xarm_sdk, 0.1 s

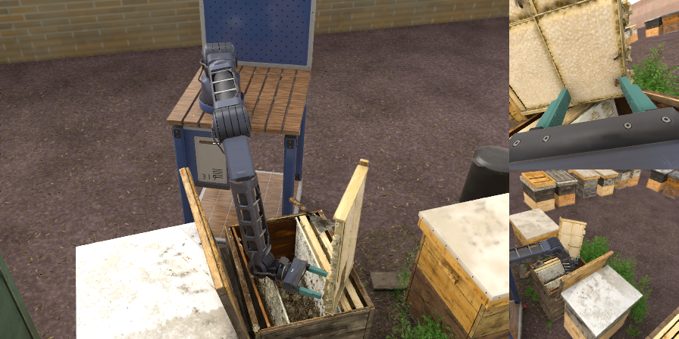R 874 427 261, 26 97 0, 96 -26 -7, 80. Camera 1926 391 1499, -79 -14 -59, -18 98 0
arm.set_servo_cartesian([873.6, 426.8, 261.0, -94.0, -85.9, -10.9])
arm.set_gripper_position(618)

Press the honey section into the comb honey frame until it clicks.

arm.set_servo_cartesian([876.9, 439.2, 258.3, -94.2, -85.9, -10.7])
